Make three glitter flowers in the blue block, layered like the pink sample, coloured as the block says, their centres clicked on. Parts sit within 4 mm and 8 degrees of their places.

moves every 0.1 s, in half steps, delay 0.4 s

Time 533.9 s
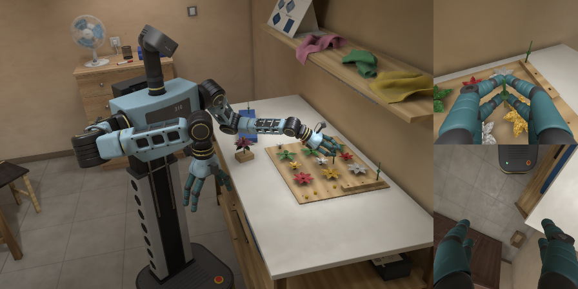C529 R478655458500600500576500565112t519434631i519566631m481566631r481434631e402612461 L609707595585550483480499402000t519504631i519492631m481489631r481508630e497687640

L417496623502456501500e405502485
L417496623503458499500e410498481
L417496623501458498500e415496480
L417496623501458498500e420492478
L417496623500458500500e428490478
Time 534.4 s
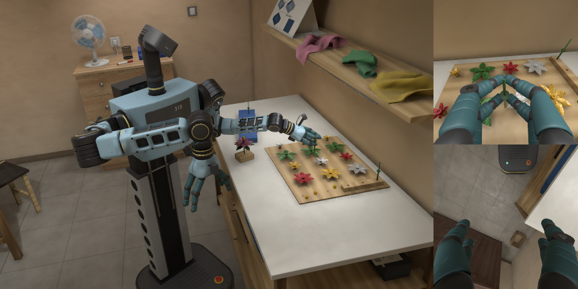C529 R478655458500600500576500565112t519434631i519566631m481566631r481434631e402612461 L592706622586550509511499401000t519504631i519491631m481489631r481508630e472689640

L417496623500458500500e436490475
L417496623500458500500e440490476
L417496623502458501500e448490475
L418496621502458501500e454488479
L418498621500458500500e462488481
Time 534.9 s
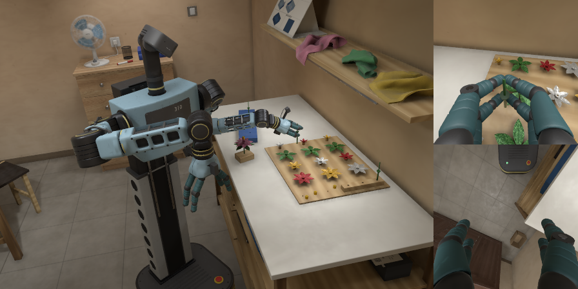C529 R478655458500600500576500565112t519434631i519566631m481566631r481434631e402612461 L577706644581550530535499406000t519504631i519491631m481489631r481508630e459688637

L417498623500456500500e468490484
L417498623500456500500e475492488
L417496623500458500500e480494491
L419496624500458500500e487494495
L417498623500458500500e491494500
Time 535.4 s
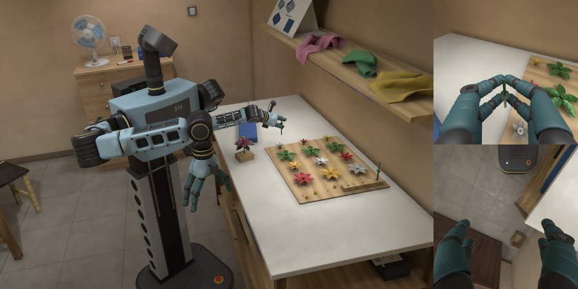C529 R478655458500600500576500565112t519434631i519566631m481566631r481434631e402612461 L562705668570550551559500419000t519504631i519491631m481489631r481508630e448685634

L417498623502458501500e498494503
L417498623502458501500e502496508
L417496623500458500500e508496514
L421496621500458500500e513496519
L424496615500460500500e516496520
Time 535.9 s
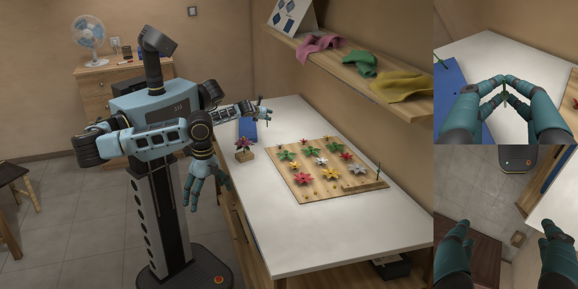C529 R478655458500600500576500565112t519434631i519566631m481566631r481434631e402612461 L544704695552550569580500440000t519504631i519491631m481489631r481508630e443683633

L435498594500466500500e515498518
L452498569500476500500e513498514
L470500541500484500500e508500509
hold
hold
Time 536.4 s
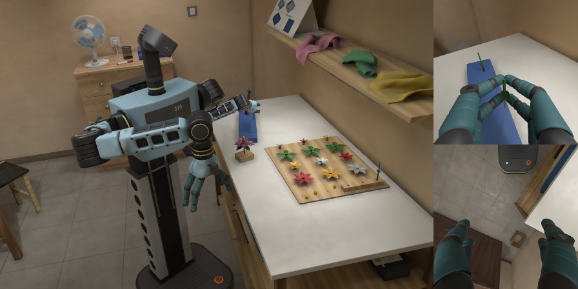C529 R478655458500600500576500565112t519434631i519566631m481566631r481434631e402612461 L529703718532550581593500463000t519504631i519491631m481489631r481508630e445682636

hold
hold
hold
hold
hold
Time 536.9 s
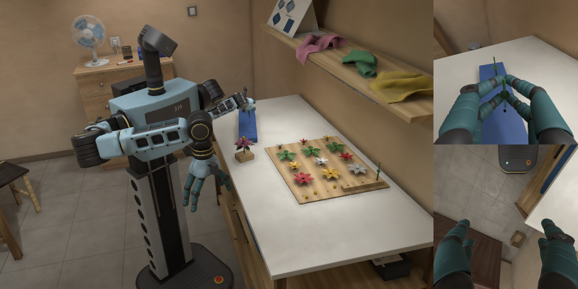C529 R478655458500600500576500565112t519434631i519566631m481566631r481434631e402612461 L525703723526550583595500470000t519504631i519491631m481489631r481508630e446682638

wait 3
L497512501
L496526500
L495536497
L495536497
L497526498
L498518499
L497510501
L497506501
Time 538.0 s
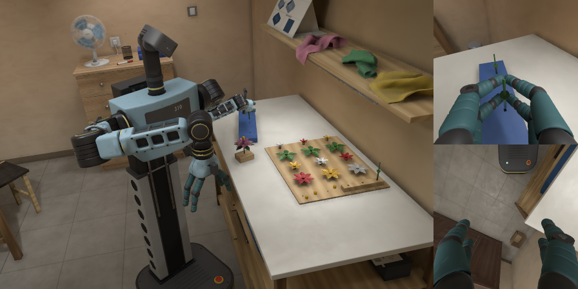C529 R478655458500600500576500565112t519434631i519566631m481566631r481434631e402612461 L525707723526550583595500470000t519504631i519491631m481489631r481508630e447683636

L497506501
L500508500
L500512500
L500518500
L500524500
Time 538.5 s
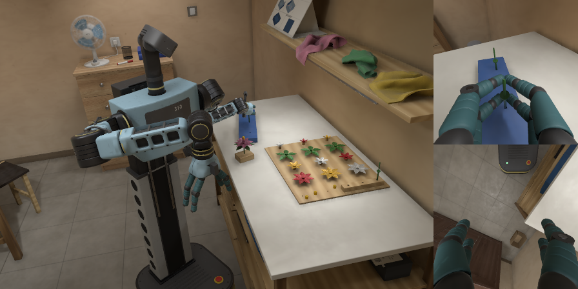C529 R478655458500600500576500565112t519434631i519566631m481566631r481434631e402612461 L525710723526550583595500470000t519504631i519491631m481489631r481508630e447684635

L500530500
L500530500e505506496
L500526500
hold
hold
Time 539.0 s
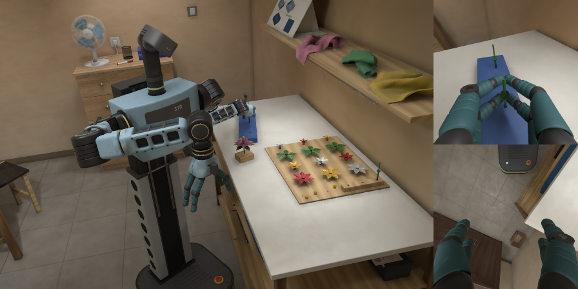C529 R478655458500600500576500565112t519434631i519566631m481566631r481434631e402612461 L525713723526550583595500470000t519504631i519491631m481489631r481508630e448685634

hold
hold
Lt500499499r500496499
Lt500503499i500499499m500501499r500500499
L497500501t500512500i500491500m500494500r500507500
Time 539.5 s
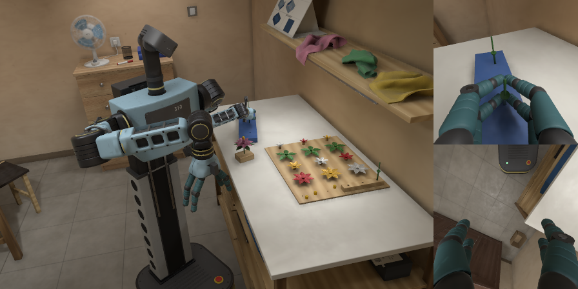C529 R478655458500600500576500565112t519434631i519566631m481566631r481434631e402612461 L525717723526550583595500470000t519504631i519491631m481489631r481508630e449686633

Lt500516501i500487501m500490501r500512501
Lt500514501i500488501r500511501
Lt500507500i500493500
Lm500497500
hold
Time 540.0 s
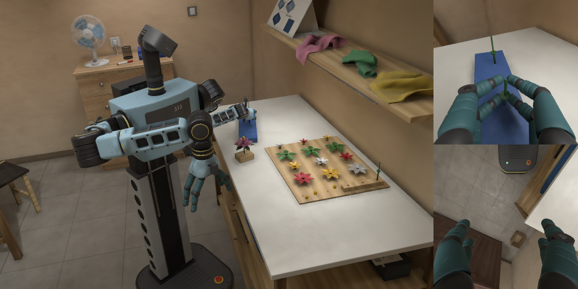C529 R478655458500600500576500565112t519434631i519566631m481566631r481434631e402612461 L525717723526550583595500470008t519512631i519487631m481487630r481511630e449686633

hold
Lt500499500i500501500e493488512
Le487476523
L497496496e480468528
L491486479e473474512
L489472455500502500500e464482491
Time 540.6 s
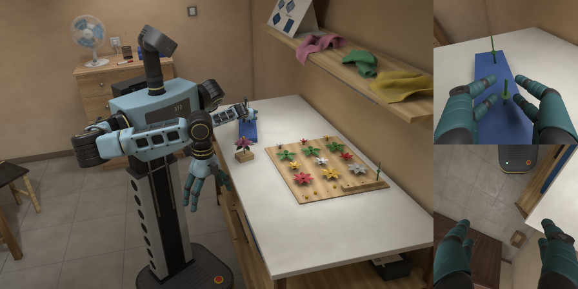C529 R478655458500600500576500565112t519434631i519566631m481566631r481434631e402612461 L525718723526550583595500470027t519522631i519478631m481479631r481521631e448686633

L495458424500506500500e457488474
L509450402500514500500e459490468
L539458391500524500500e471494474
L565470389500532500500e487500483
L583484389500538500500e499504493
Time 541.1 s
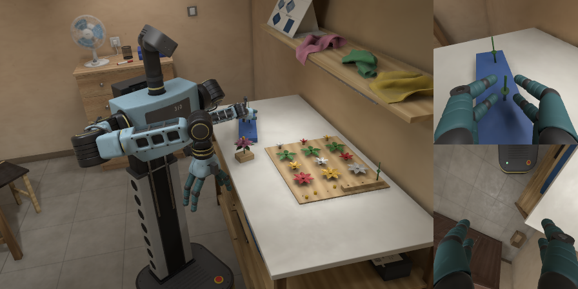C529 R478655458500600500576500565112t519434631i519566631m481566631r481434631e402612461 L524714717527550583595500469026t519521631i519479631m481479631r481521631e443681635

L590490390500540500500e510514490
L592490389500542500500
L592490389498542499500
L594488390498542499500e527514509
L595488388498542499500e532512516
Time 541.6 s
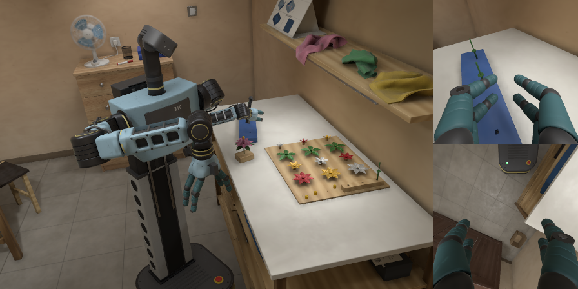C529 R478655458500600500576500565112t519434631i519566631m481566631r481434631e402612461 L534709698540550577589500454026t519521631i519479631m481479631r481521631e440681631

L594490390500542500500e537512523
L595490388500542500500e545512526
L592490389500542500500e551512528
L592488389498542499500e557512530
L592488389498542499500e564512529
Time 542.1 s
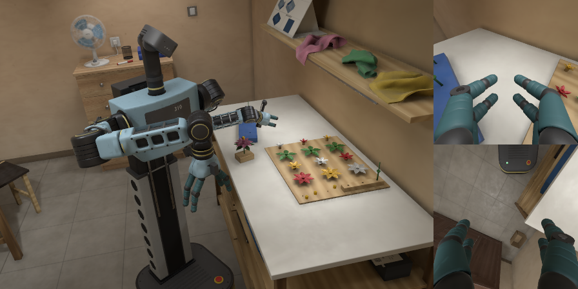C529 R478655458500600500576500565112t519434631i519566631m481566631r481434631e402612461 L553707675559550563573500431026t519521631i519479631m481479631r481521631e444684631

L594488390498542499500e573512530
L594490390500544500500e580510529
L594490390500544500500e586506528
L593488387498544499500e591504526
L592488389498542499500e596500522
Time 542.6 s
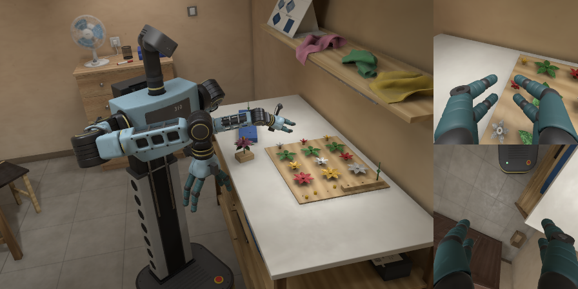C529 R478655458500600500576500565112t519434631i519566631m481566631r481434631e402612461 L574705651575550543549500413026t519521631i519479631m481479631r481521631e457688637

L592488389498542499500e599496519
L592488389500542500500e604492515
L594486390500542500500e609486511
L594486390500542500500e611480507
L594486390498542499500e614474502
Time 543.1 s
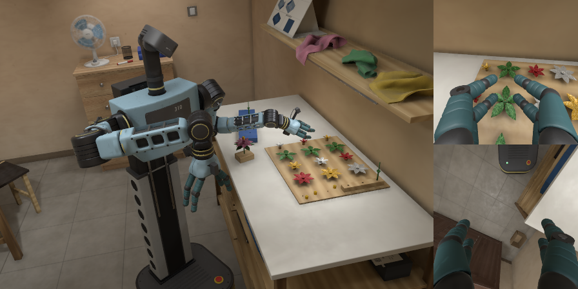C529 R478655458500600500576500565112t519434631i519566631m481566631r481434631e402612461 L593703629584550520523500403026t519521631i519479631m481479631r481521631e475689641

L594486390498544499500e614468498
L592486389498544499500e617460492
L592484389498544499500e618452486
L592484389500542500500e619444480
L592484389500542500500e620436471
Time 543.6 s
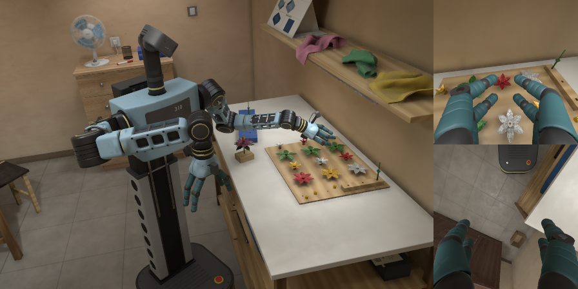C529 R478655458500600500576500565112t519434631i519566631m481566631r481434631e402612460 L612702606586550496495500400026t519521631i519479631m481479631r481521631e496685642

L594484390500542500500
L593484392498542499500
L592482398498540499500
L588480409498536499500
L572480428499530497500
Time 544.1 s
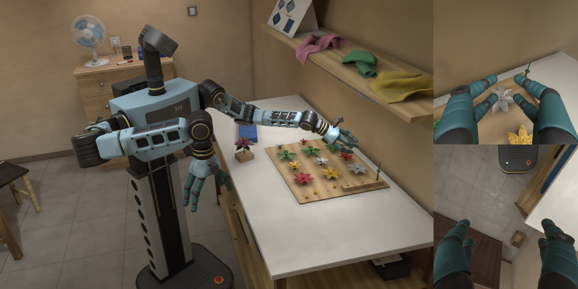C529 R478655458500600500576500565112t519434631i519566631m481566631r481434631e402612461 L630700583581551472467500405026t519521631i519479631m481479631r481521631e519675638

L552480449499522497500
L527486469499514497500
hold
L501494494
hold
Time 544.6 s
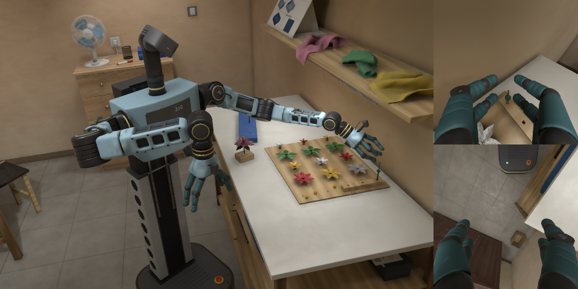C529 R478655458500600500576500565112t519434631i519566631m481566631r481434631e402612460 L646698565573551454447500416026t519521631i519479631m481479631r481521631e536666622

hold
hold
L497496501
hold
hold
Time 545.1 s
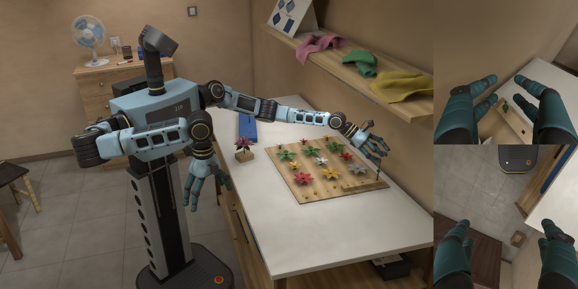C529 R478655458500600500576500565112t519434631i519566631m481566631r481434631e402612460 L648697563572550451444500417026t519521631i519479631m481479631r481521631e537665619

hold
hold
hold
hold
L495496502
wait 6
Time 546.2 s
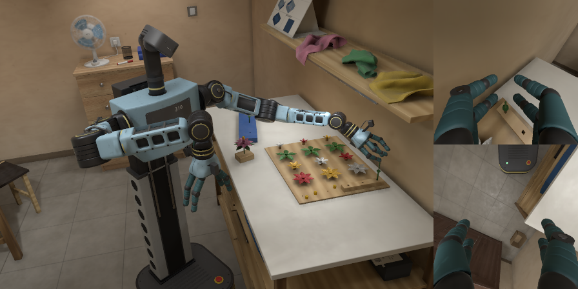C529 R478655458500600500576500565112t519434631i519566631m481566631r481434631e402612460 L648697563572550452444500417026t519521631i519479631m481479631r481521631e537665619

hold
Le499506490
Le494520478
Le490532465
Le486538455
Le487538449
Le488534447
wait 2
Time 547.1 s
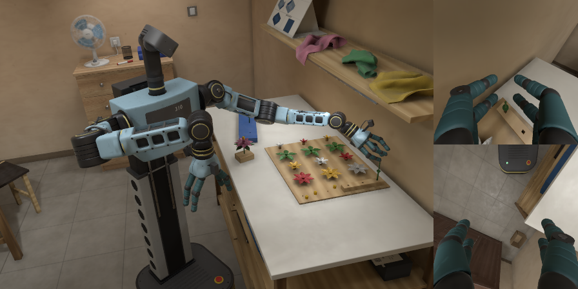C529 R478655458500600500576500565112t519434631i519566631m481566631r481434631e402612460 L648697563572550451444500417026t519521631i519479631m481479631r481521631e536668617

hold
hold
hold
L498518499
L498542499
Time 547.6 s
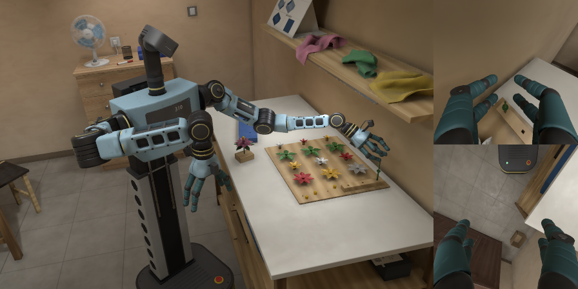C529 R478655458500600500576500565112t519434631i519566631m481566631r481434631e402612460 L648697563572550451444500417026t519521631i519479631m481479631r481521631e534674609

L498570499
L497586501
L496586500
L496578500t500495500i500505500m500505500r500494500
L496554500
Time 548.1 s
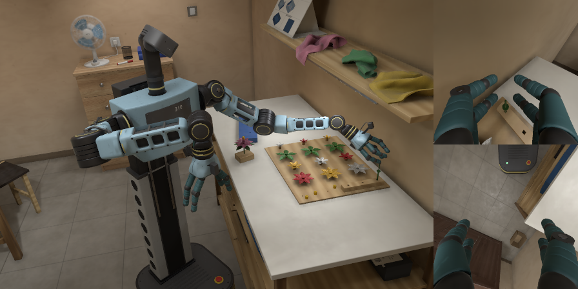C529 R478655458500600500576500565112t519434631i519566631m481566631r481434631e402612461 L648702563572550451444500417026t519521631i519479631m481479631r481521631e534674608

L495532502t500495500i500505500m500505500r500494500
Lt500495500i500505500m500505500r500494500
Lt500495500i500505500m500505500r500494500
Lt500495500i500505500m500505500r500494500
L497498501t500495500i500505500m500505500r500494500
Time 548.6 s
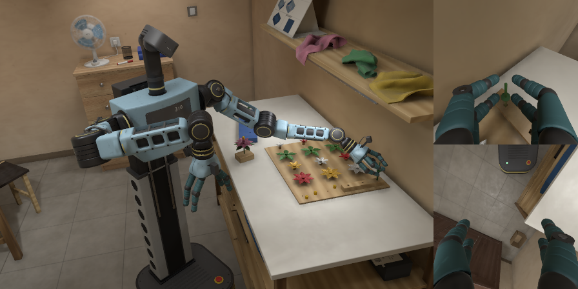C529 R478655458500600500576500565112t519434631i519566631m481566631r481434631e402612460 L648716563572550451444500417016t519516631i519483631m481483631r481516631e534674603

Lt500495500i500505500m500505500r500494500
Lt500495500i500505500m500501500r500499500
Lt500496500i500505500
L496496500t500499499i500502499m500505498r500495498
L496488500t500496498i500506497m500510496r500489496
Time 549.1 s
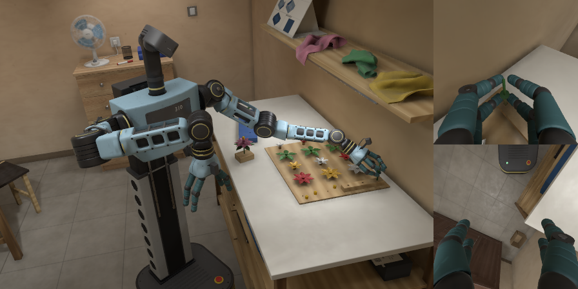C529 R478655458500600500576500565112t519434631i519566631m481566631r481434631e402612461 L648717563572550451444500417003t519509631i519490631m481489631r481509632e534674603

L496480500t500498498i500504497m500507497r500492497
L497470501t500498499i500503498
L497464501
L497460501
L496464500
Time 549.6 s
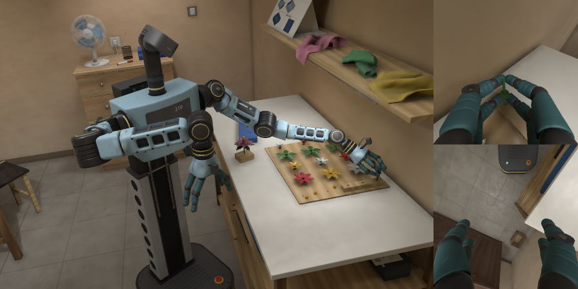C529 R478655458500600500576500565112t519434631i519566631m481566631r481434631e402612461 L648717563572550451444500417000t519506631i519493631m481489631r481507632e534674603

hold
hold
hold
hold
L478496519
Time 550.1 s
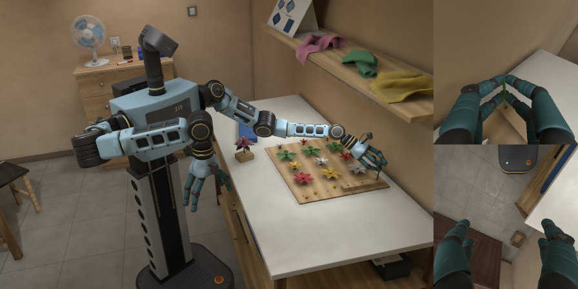C529 R478655458500600500576500565112t519434631i519566631m481566631r481434631e402612461 L648710563572550452444500417000t519506630i519493630m481489631r481507632e534675605

L459494541500502500500
L431494569500504500500
L411492588
L397492601500506500500
L393492605500506500500
L392490607500508500500
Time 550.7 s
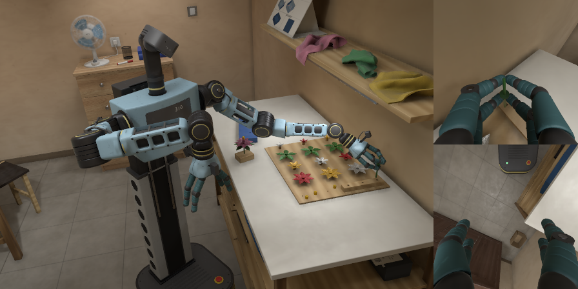C529 R478655458500600500576500565112t519434631i519566631m481566631r481434631e402612460 L645710566572550451444500417000t519506630i519493630m481489631r481507632e529679612

L391492608500508500500
L391492608m500507498
L392492611500506500500
L392492611500506500500
L392492611500508500500
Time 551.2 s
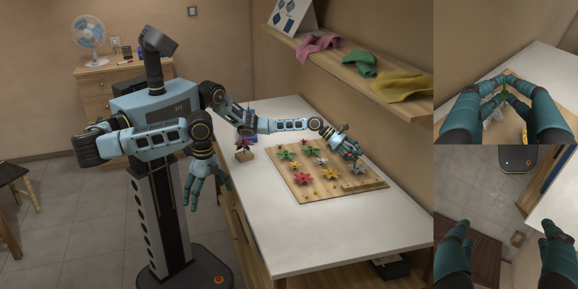C529 R478655458500600500576500565112t519434631i519566631m481566631r481434631e402612461 L626709586570550449441500419000t519506630i519493630m481489631r481507632e510686633

L393492609
L393494609500508500500
L392494611
L390492610498508499500
L390492610
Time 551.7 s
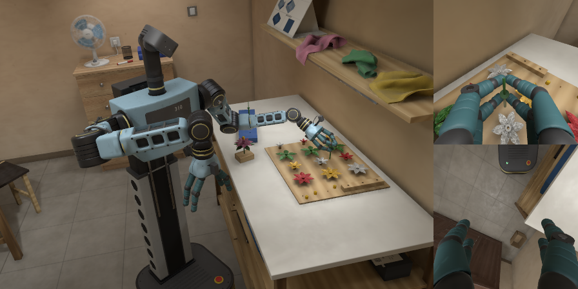C529 R478655458500600500576500565112t519434631i519566631m481566631r481434631e402612461 L607707605568550447438500421000t519506630i519493630m481489632r481507632e493687642

L391492608500508500500
L392494611500506500500
L392494611500508500500
L390494610
L390494610500508500500
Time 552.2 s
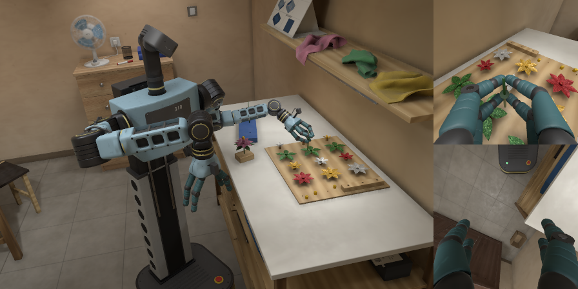C529 R478655458500600500576500565112t519434631i519566631m481566631r481434631e402612461 L586706626566550444435500424000t519506630i519493630m481489632r481507632e474685647

L390494610
L393492609500506500500
L392494611500506500500
L390494610500506500500e483478513
L390494610498506499500e493478517
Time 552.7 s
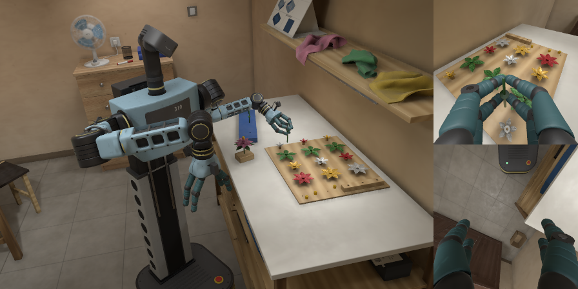C529 R478655458500600500576500565112t519434631i519566631m481566631r481434631e402612461 L563705649563550441432500427000t519506630i519493630m481489632r481507632e459680648

L391494608498506499500
L392494607500506500500
L397494601500506500500
L416494584500506500500
L437496563
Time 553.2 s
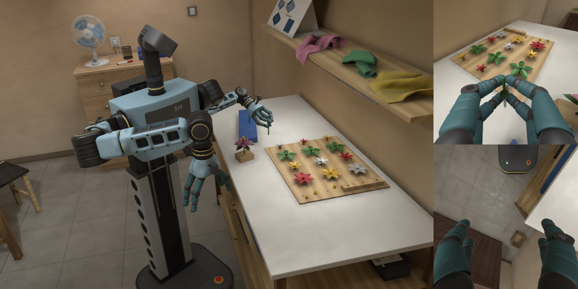C529 R478655458500600500576500565112t519434631i519566631m481566631r481434631e402612461 L544704669561550439429500429000t519506630i519493630m481489632r481507632e455676650

L461498537
hold
hold
hold
hold
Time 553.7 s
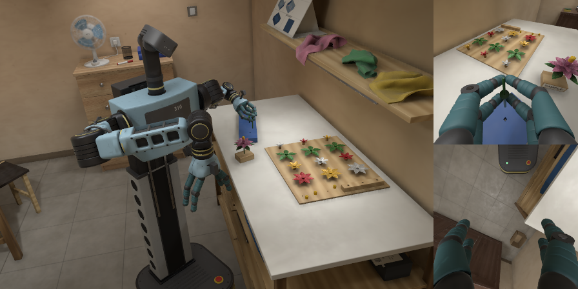C529 R478655458500600500576500565112t519434631i519566631m481566631r481434631e402612461 L526703687559549436427500432000t519506630i519493630m481489632r481507632e457669656

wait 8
L500500500
hold
hold
L500500500
hold
hold
